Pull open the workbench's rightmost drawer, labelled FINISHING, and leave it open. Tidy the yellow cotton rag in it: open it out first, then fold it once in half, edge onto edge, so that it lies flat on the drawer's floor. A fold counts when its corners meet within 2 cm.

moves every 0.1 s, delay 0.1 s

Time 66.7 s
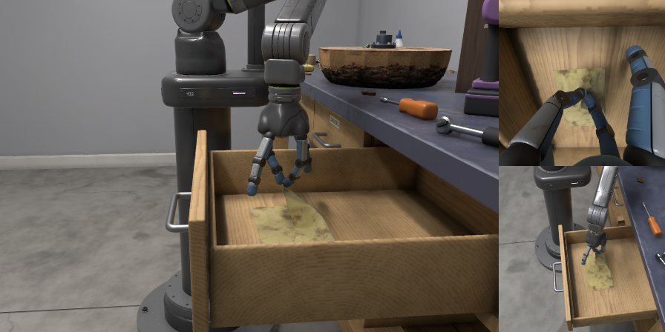C517 R516564449500600500577500437000t500498647i589500645m502512648r410500645e536460528

R514490497500478500500
R513490497500477500500
R512491497500478500500
R512493498500478500500
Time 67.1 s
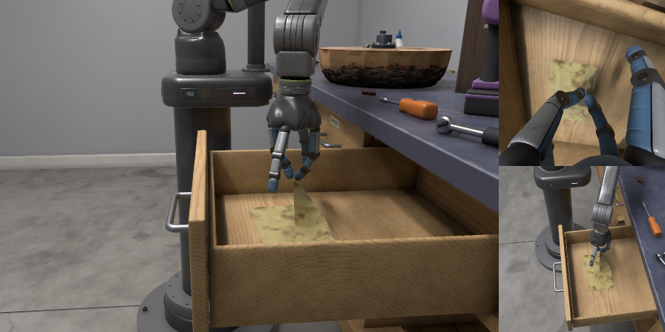C517 R521561448500600500592500462000t500498647i589500645m502512648r410500645e535457529

R512496499500478500500
R511498500500478500500
R510500500500478500500
R510500500500478500500
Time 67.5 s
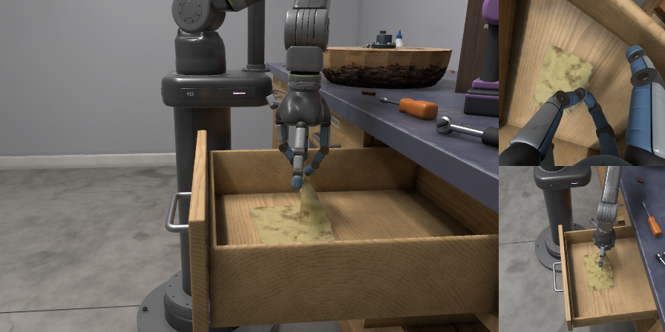C517 R525559447500600500599500489000t500498647i589500645m502512648r410500645e535456529

R510500500500478500500
R510500500500478500500
R511500500500478500500
R511501500500477500500
